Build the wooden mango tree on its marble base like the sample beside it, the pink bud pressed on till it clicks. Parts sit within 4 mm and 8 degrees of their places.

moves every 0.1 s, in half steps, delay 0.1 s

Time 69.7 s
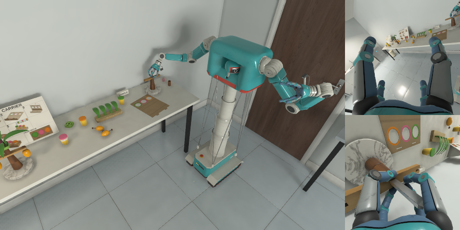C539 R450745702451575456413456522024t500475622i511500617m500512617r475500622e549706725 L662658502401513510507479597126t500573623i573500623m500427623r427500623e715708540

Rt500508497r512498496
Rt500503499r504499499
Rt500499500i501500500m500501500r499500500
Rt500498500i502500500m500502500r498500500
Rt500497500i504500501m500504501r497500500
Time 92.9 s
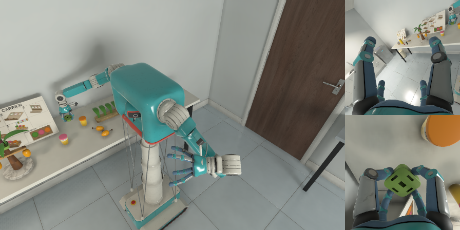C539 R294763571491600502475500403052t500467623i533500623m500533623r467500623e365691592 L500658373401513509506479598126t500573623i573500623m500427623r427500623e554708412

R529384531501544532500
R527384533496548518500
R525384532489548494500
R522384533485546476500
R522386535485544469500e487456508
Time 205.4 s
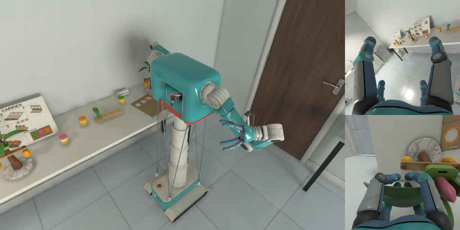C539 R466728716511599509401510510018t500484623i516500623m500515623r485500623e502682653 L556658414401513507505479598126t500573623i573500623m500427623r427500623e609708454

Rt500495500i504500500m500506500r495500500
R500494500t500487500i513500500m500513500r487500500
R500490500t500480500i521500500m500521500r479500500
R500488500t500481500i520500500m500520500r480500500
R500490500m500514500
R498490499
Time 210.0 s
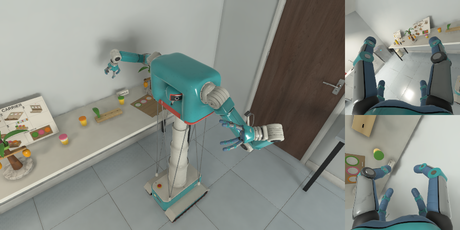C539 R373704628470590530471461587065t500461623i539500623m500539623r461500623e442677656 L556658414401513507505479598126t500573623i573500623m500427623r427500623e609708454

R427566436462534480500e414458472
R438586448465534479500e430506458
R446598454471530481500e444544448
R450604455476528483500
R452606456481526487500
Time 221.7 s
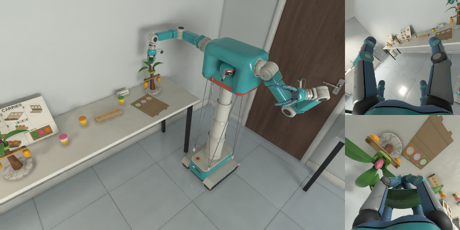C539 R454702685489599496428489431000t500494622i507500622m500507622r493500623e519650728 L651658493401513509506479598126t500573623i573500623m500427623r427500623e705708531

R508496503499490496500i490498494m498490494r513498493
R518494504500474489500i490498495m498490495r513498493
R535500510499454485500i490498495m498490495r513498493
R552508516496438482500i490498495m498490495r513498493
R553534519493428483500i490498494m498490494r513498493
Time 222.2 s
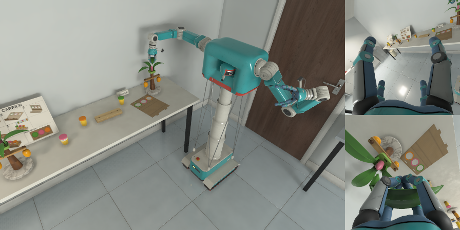C539 R460702686498600494447494415000t500494622i507500622m500507622r493500623e522652730 L651658493401513509506479598126t500573623i573500623m500427623r427500623e705708531

R537568515493424489500i490498494m498490494r513498493
R518578509493444495500i490498494m498490494r513498492
R501564503496474499500i490497495m498490495r513498493
R494540498500492500500i490497495m498490495r513497493
Ri490497495m498490495r513497493
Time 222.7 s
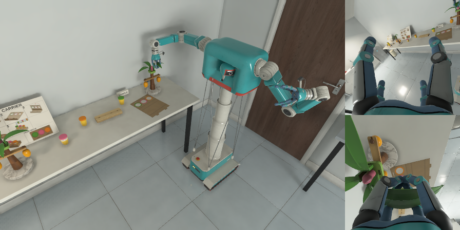C539 R466718689509599491490492401000t500494622i507500622m500507622r493500622e523661730 L651658493401513509506479598126t500573623i573500623m500427623r427500623e705708531

Ri490497494m498490494r513497493
Ri490497494m498490494r513497493
Ri490497494m498490494r513497492
R499502502499500502500t499507496i492497496m498492496r510497494
R497510503499500504500t499506497i493497497m498494497r509497495
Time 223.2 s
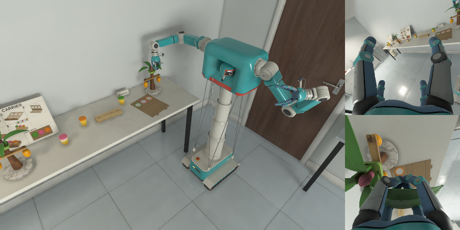C539 R466719689509599491491492401000t500494622i507500622m500507622r493500622e523661730 L651658493401513509506479598126t500573623i573500623m500427623r427500623e705708531

R497514503499500504500i494497497m498495497r508497496
R497514503499500504500t500505497i495497497m498495497r508497496
R497516503499500504500i495497498m498496498r507498497
R499518502t500505498i495498498m498496498r507498497
R500516500i496497498m498496499r507498497
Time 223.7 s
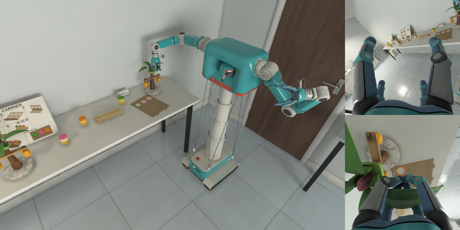C539 R465724689506599490491491401001t500493622i508500622m500507622r493500623e524664731 L651658493401513509506479598126t500573623i573500623m500427623r427500623e705708531

R500514500i495497498m498496499r507498497
R500514500i496498497m498496498r507498496
R500512500i496498498m498496498r507498497
R500508500i496498498m498496498r507498497
Ri496498498m498496498r506498497
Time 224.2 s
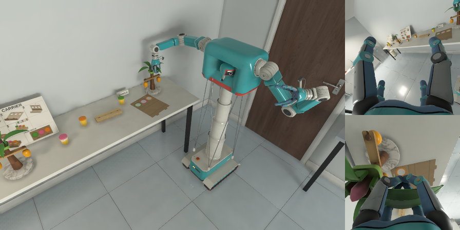C539 R465728689506599490491490401001t500493623i508500622m500508623r492500623e524666730 L651658493401513509506479598126t500573623i573500623m500427623r427500623e705708531

Ri496498498m498496498r507498497
Ri496498498m498496498r507498497
Rt500504497i496498498m498496498r506498497
Rt500502499i498499499m499498499r503499499
Rt500499500i501500500m500501500r500500499
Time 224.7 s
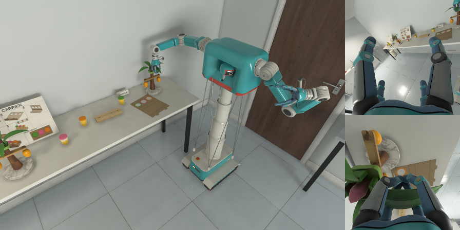C539 R465728689505599490491491401001t500493623i508500622m500508623r492500623e524666730 L651658493401513509506479598126t500573623i573500623m500427623r427500623e705708531

Rt500498500i502500500m500502500r498500500
Rt500497500i503500500m500503500r497500500
Rt500497500i504500500m500504500r496500500
Rt500493500i508500500m500507500r493500500
Ri506500500
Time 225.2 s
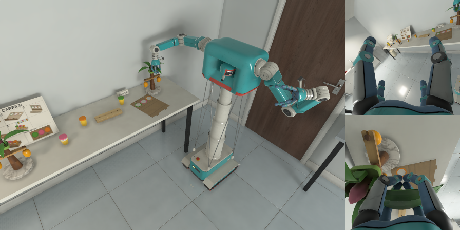C539 R465728689506599490491491401009t500489623i512500622m500512623r489500623e524666730 L651658493401513509506479598126t500573623i573500623m500427623r427500623e705708532

Ri503500500
Rt500498500i501500501
Rt500498500i501500501
R500496500t500490500i509500500m500509500r491500500
R500492500t500482500i517500500m500518500r482500500
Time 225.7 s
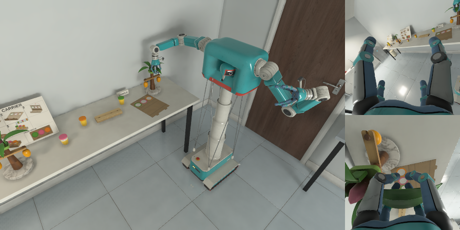C539 R465728689506599490491490401021t500483623i517500623m500517623r483500623e524666730 L651658493401513509506479598126t500573623i573500623m500427623r427500623e705708531

R500488500t500479500i521500500m500522500r478500500
R500488500
R499488502
R501488503m500504500
R502490501i502500500
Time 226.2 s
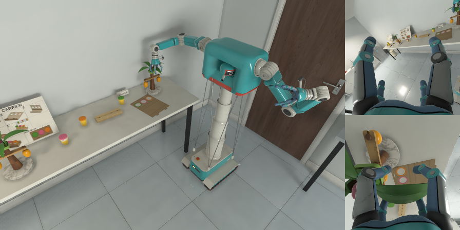C539 R465726689505599490491490401065t500460623i538500623m500539623r461500623e524664731 L651658493401513509506479598126t500573623i573500623m500427623r427500623e705708531

R500490500
R500488500
R500488500
R500488500
R500488500
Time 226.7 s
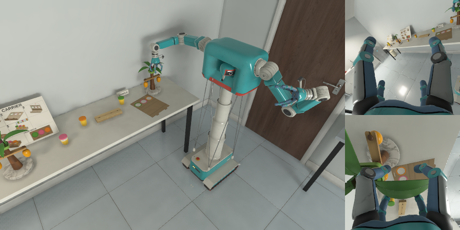C539 R465723689506599490491490401066t500460623i539500623m500539623r460500623e524663731 L651658493401513509506479598126t500573623i573500623m500427623r427500623e705708532

R500486500e499484502
R500484500e499484502
R500478500e501488503
R502472501e501490503
R500476500
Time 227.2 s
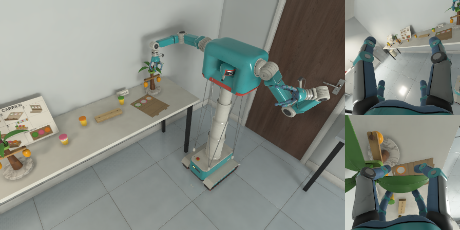C539 R465719689506599490491490401066t500460623i539500623m500539623r460500623e524660731 L651658493401513509506479598126t500573623i573500623m500427623r427500623e705709531

R500488500
hold
hold
R500470500
R505440498t500496500i505500500m500505500r496500500
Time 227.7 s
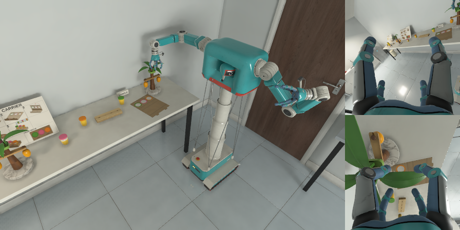C539 R465716689506599490491490401066t500460623i539500623m500539623r460500623e524659731 L651658493401513509506479598126t500573623i573500623m500427623r427500623e705709531

R531426490t500487500i513500500m500513500r487500500
R562432481t500480500i521500500m500521500r480500500
R590462472t500474500i525500500m500525500r474500500
R603492466t500479500i522500500m500522500r478500500
R588504472i514500499r486500499
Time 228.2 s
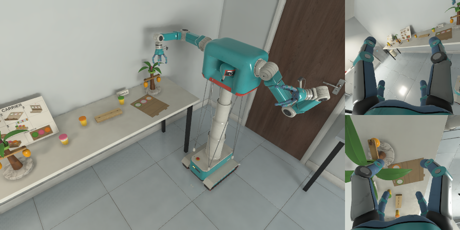C539 R477702685505599490491491401105t500440624i559500624m500559624r441500624e530658735 L651658493401513509506479598126t500573623i573500623m500427623r427500623e705709531

R560504481t500494499
R529502489t500498500
Rt500500499
Rt500501500
R500498500
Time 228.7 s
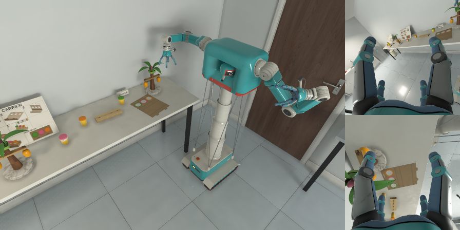C539 R491703681505599490491491401126t500427623i572500623m500573623r428500623e537662738 L651658493401513509506479598126t500573623i573500623m500427623r427500623e705709531

hold
hold
hold
hold
hold
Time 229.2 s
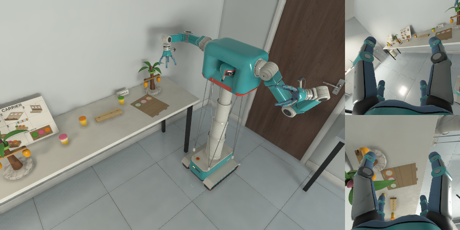C539 R491703681506599490491491401126t500427623i572500623m500573623r428500623e537662738 L651658493401513509506479598126t500573623i573500623m500427623r427500623e705709531

hold
hold
hold
hold
hold
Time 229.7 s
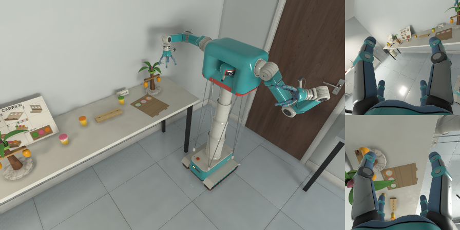C539 R491703681506599490491491401126t500427623i572500623m500573623r428500623e537662738 L651658493401513509506479598126t500573623i573500623m500427623r427500623e705709531

hold
hold
hold
hold
hold
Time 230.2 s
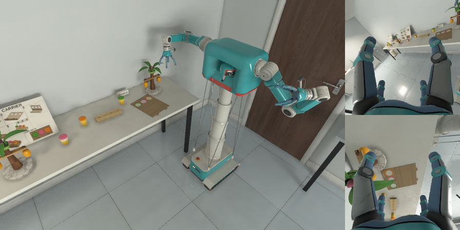C539 R491703681506599490491491401126t500427623i572500623m500573623r428500623e537662738 L651658493401513509506479598126t500573623i573500623m500427623r427500623e705709531

done
